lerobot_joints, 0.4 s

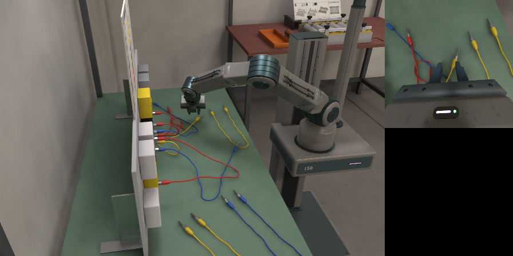R joints 64 51 -62 100 14 43 70, -200 -482 59, -56 10 -82, 18 98 0, 32. Torso joints 415. Base. Camera 1192 -649 821, -85 10 -52, 13 99 -2
{"j1.pos": 64.0, "j2.pos": 51.4, "j3.pos": -61.6, "j4.pos": 100.0, "j5.pos": 14.2, "j6.pos": 42.5, "j7.pos": 70.2, "grip.pos": 29, "t1.pos": 415.1, "forward.pos": 0.0, "left.pos": 0.0, "turn_left.pos": 0.0}

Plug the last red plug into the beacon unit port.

{"j1.pos": 77.3, "j2.pos": 52.4, "j3.pos": -55.2, "j4.pos": 86.1, "j5.pos": 13.4, "j6.pos": 41.5, "j7.pos": 58.3, "grip.pos": 29, "t1.pos": 415.0, "forward.pos": 0.0, "left.pos": 0.0, "turn_left.pos": 0.0}
